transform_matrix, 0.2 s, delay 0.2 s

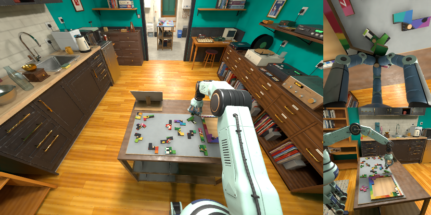R 650 -35 897, -1 1 -100, 69 72 0, 6, tips 0 -12 132, 9 5 132, -9 5 132. Base. Camera 50 212 1563, 70 2 -72, 3 -100 0
matrix: -0.721 0.692 -0.005 0.650 0.692 0.721 0.010 -0.035 0.011 0.004 -1.000 0.897; gripper: 0.006; thumb: 0.000 -0.012 0.132; index: 0.009 0.005 0.132; middle: -0.009 0.005 0.132
base: 0.000 0.000 0.000

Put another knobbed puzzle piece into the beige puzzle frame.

matrix: -0.950 0.312 -0.007 0.646 0.312 0.950 0.002 -0.146 0.008 0.000 -1.000 0.884; gripper: 0.000; thumb: 0.000 -0.002 0.125; index: -0.005 -0.003 0.120; middle: 0.005 -0.002 0.121
